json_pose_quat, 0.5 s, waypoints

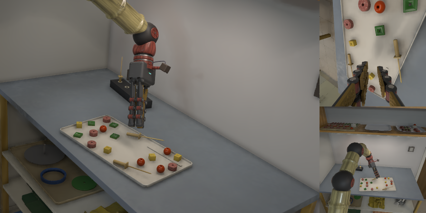R 680 -45 82, -21 -50 -84, 75 47 -47, 21. Base. Camera 134 -1196 691, 43 81 -40, 90 -42 12
{"arm": {"position": [0.680, -0.045, 0.082], "rotation": [0.020, 0.432, 0.856, -0.283], "gripper": 0.021}, "base": [0.000, 0.000, 0.000]}

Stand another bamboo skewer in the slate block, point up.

{"arm": {"position": [0.634, -0.201, 0.069], "rotation": [-0.074, 0.459, 0.885, 0.000]}}
